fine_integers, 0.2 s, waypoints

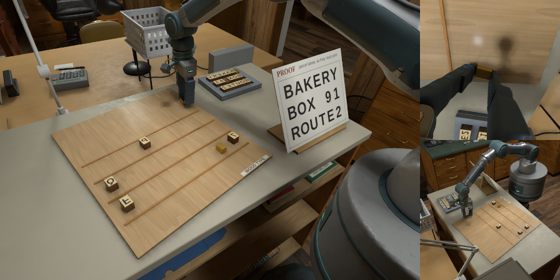R 748 -23 28, 0 0 -100, 96 -29 0, 32. Base. Camera 140 489 514, 51 -55 -66, -72 -70 3
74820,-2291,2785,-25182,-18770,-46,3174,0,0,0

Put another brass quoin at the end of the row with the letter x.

74828,-2267,2776,-25166,-18803,-25,1974,-1,-16,-2
